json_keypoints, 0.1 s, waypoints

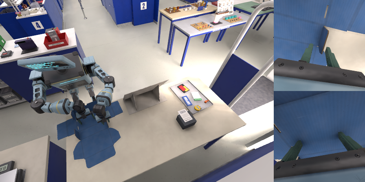R 552 72 16, 18 2 -98, -9 100 0, 110. L 668 236 71, 0 1 -100, -8 100 1, 38. Base. Camera 1247 353 1065, -62 20 -76, 36 93 -5
{"right": {"points": [530.9, 70.0, 134.3, 558.3, 7.5, 16.2, 546.1, 136.6, 16.2]}, "left": {"points": [667.7, 235.0, 191.2, 665.5, 264.8, 71.5, 670.3, 207.3, 71.0]}, "base": [0.0, 0.0, 0.000]}

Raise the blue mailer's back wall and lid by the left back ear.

{"right": {"points": [532.5, 70.6, 120.7, 558.3, 7.5, 2.4, 546.0, 136.9, 2.2]}, "left": {"points": [669.6, 235.0, 155.2, 667.5, 262.6, 35.3, 672.1, 208.1, 35.1]}, "base": [-0.3, 0.5, 0.001]}
